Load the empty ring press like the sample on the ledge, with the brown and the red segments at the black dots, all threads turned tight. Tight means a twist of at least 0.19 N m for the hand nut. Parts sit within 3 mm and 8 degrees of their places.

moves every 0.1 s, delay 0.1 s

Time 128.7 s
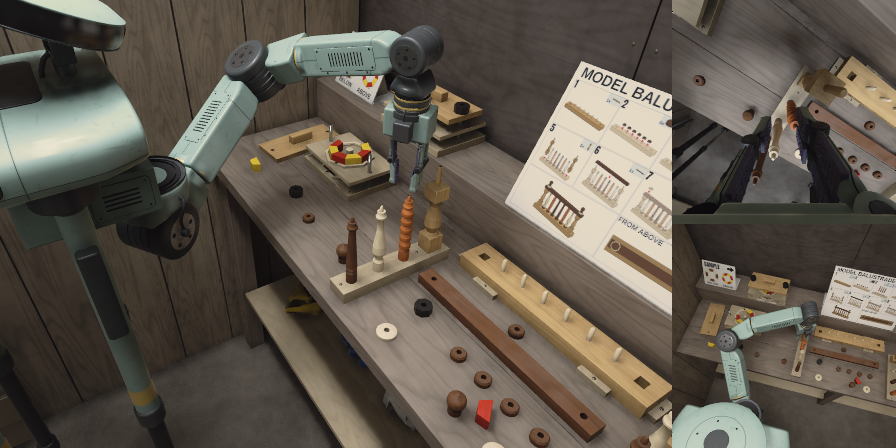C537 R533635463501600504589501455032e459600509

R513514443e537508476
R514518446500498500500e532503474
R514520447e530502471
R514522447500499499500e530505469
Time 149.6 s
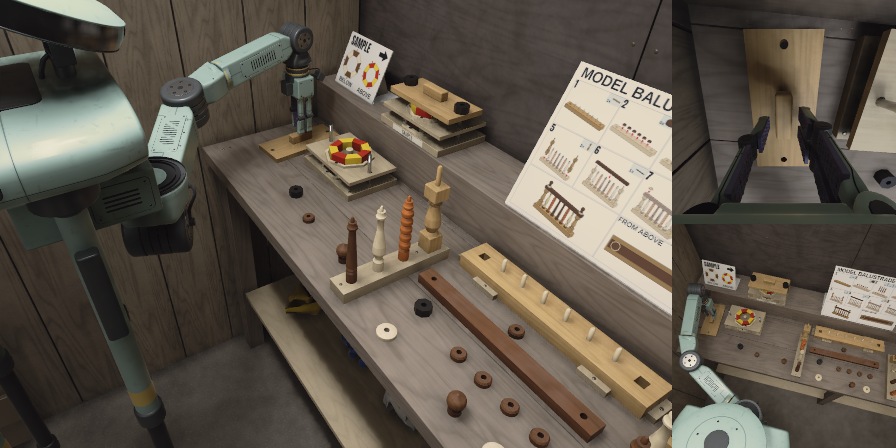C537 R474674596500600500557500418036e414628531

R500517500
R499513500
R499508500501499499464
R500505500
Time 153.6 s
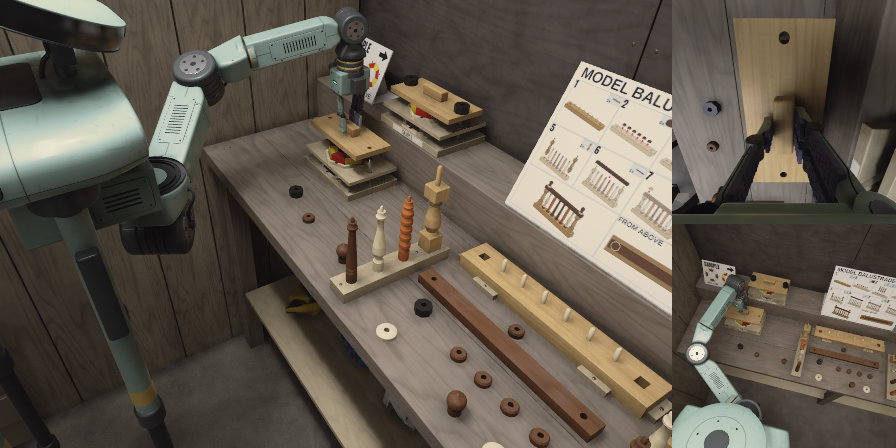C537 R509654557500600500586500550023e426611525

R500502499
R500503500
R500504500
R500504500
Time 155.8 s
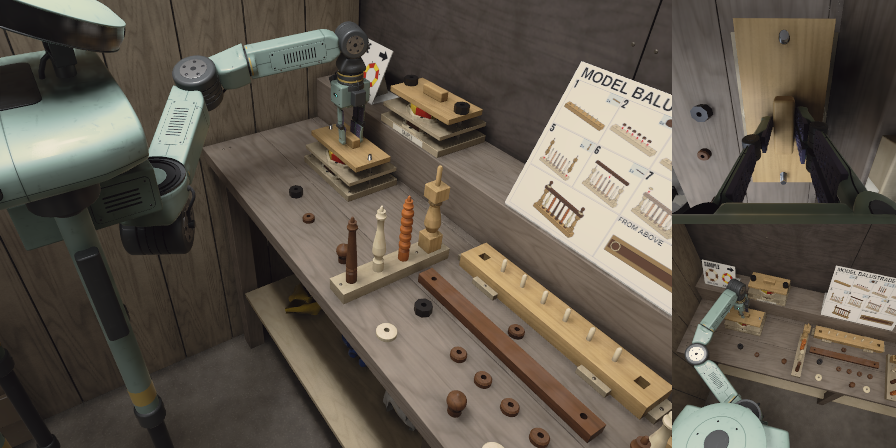C537 R509661556500600500586500550030e424614527

R495481496500500500518
R489479492
R480486486
R471496478500501500500
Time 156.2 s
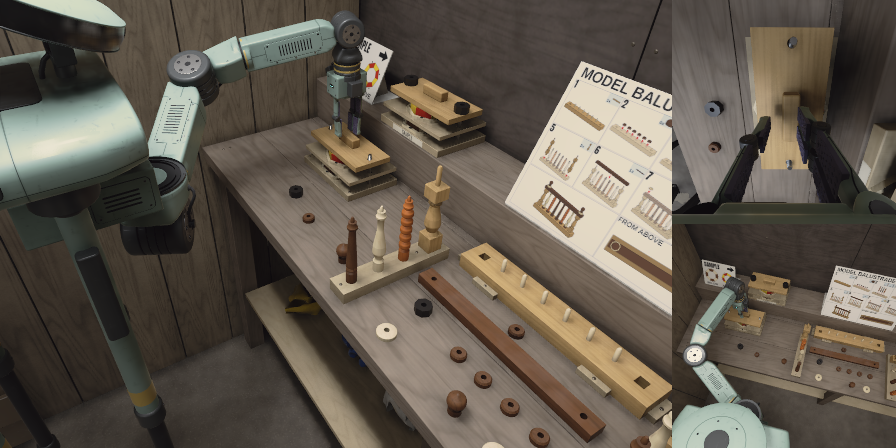C537 R506654554500600501586500550037e423611526

R464511474
R460523472
R459532471499501500500e451511497
R462535471e455516497
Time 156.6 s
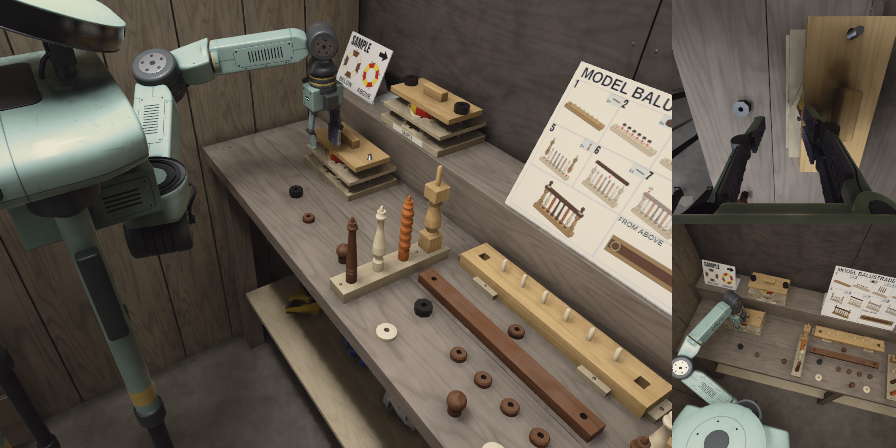C537 R490660543500600501587499550048e405609524

R466533474
R472528479
R480521485
R487514490499501500500
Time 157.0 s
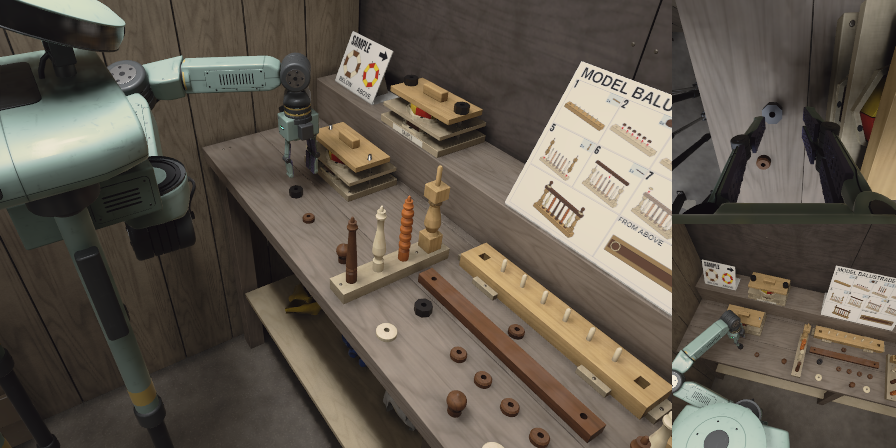C537 R478671534500600501587499549048e388615522

R493508494
hold
R499501499
hold
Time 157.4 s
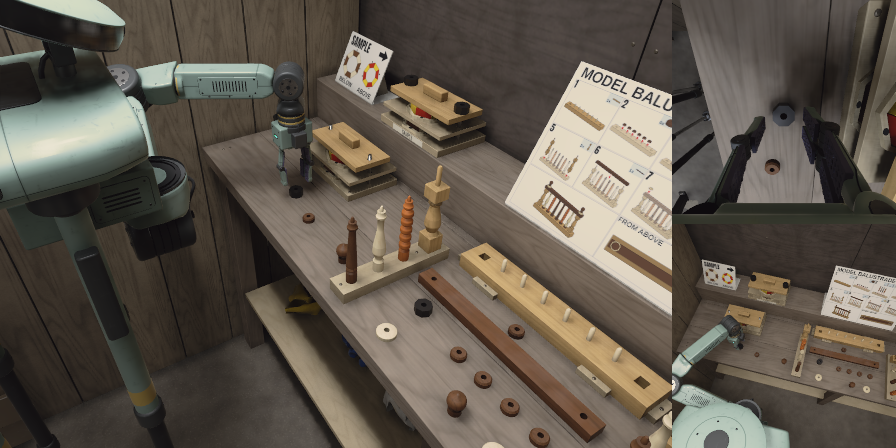C537 R474675531501600501588499548048e384616521

R500500500
R500504500
R500511500499500501500
R500516499
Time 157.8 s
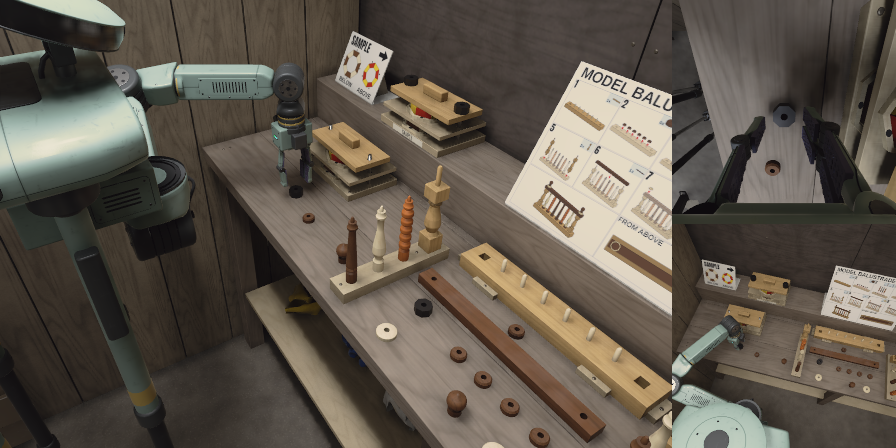C537 R474676531500600500588499548048e384617521

R501517500
R500514500
R499510500
R500506500500500500460
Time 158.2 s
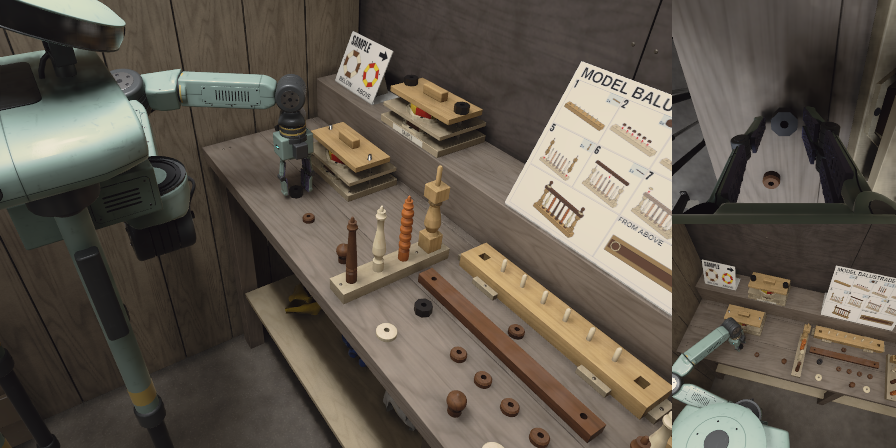C537 R474683530499600499588501548048e384619522

R500504500500500500460
R500502500500500500460
R500500500500500500460
R500500500500500500466
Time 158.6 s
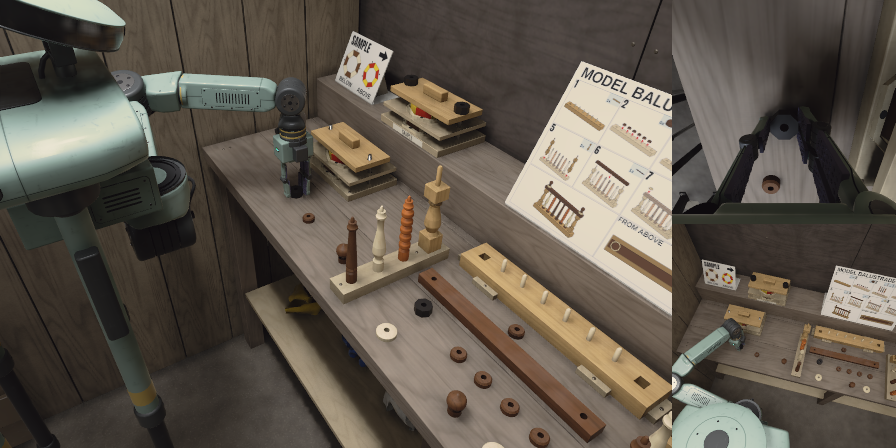C537 R474685530499600500588501548033e384620523

hold
R500500500
hold
hold
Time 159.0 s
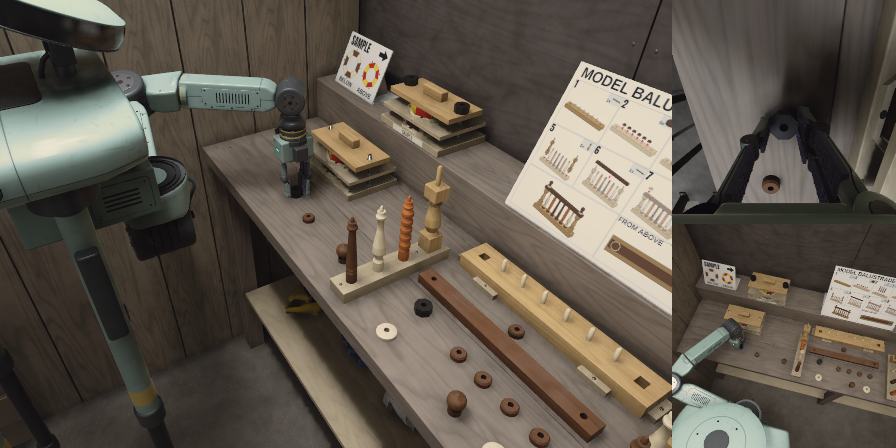C537 R474685531499600500588501548033e384620523

R500492500
R501483501500499500500
R503475508500494500500
R507471516500487500500
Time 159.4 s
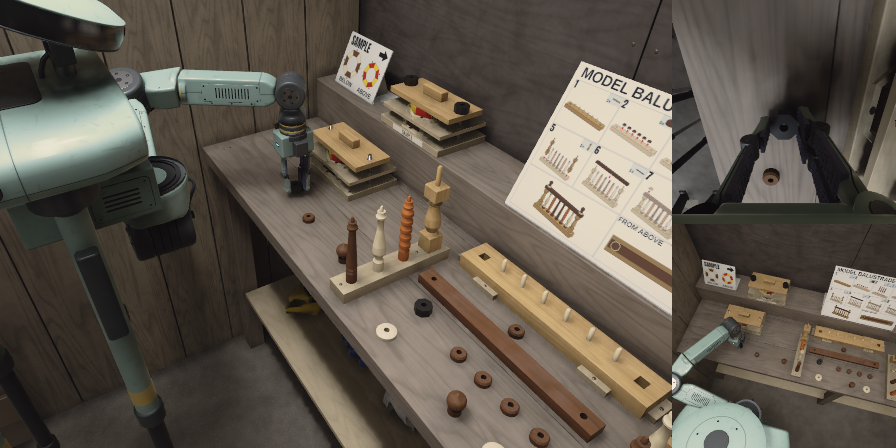C537 R474680531500600500587501550032e384619522

R512468526500479500500
R516468534501473500500e522493505
R518470540501468500500e527501509
R520472544500465500500e532496507
